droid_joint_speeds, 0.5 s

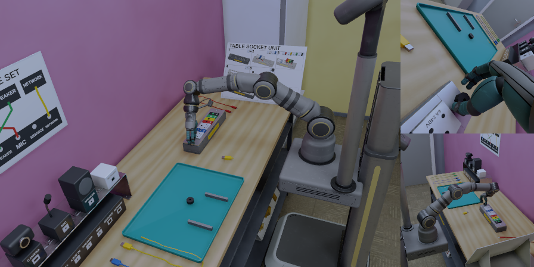R joints -9 48 -6 55 42 83 -102, 554 158 69, 0 0 -100, -17 99 0, 36, tips 12 14 105, 20 62 105, 5 62 105. Torso joints 443. Base. Camera -49 1203 900, 40 -73 -56, -90 -42 -10

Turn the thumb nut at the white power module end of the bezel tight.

[-0.07, 0.10, 0.03, -0.18, -0.01, 0.01, 0.13, 0.63, 0.001, 0.007, -0.001, 0.000, 0.000, 0.000, 0.000, 0.000, 0.000, 0.000, 0.000, 0.000, 0.000]
